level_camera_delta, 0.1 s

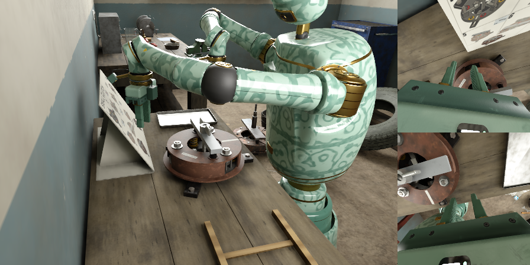R 66 374 1075, -1 100 -1, -26 0 97, 34. L -164 379 848, 0 100 -1, 30 1 96, 34. Base. Camera 582, 1 44 90, 100 -2 0

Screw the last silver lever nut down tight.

done
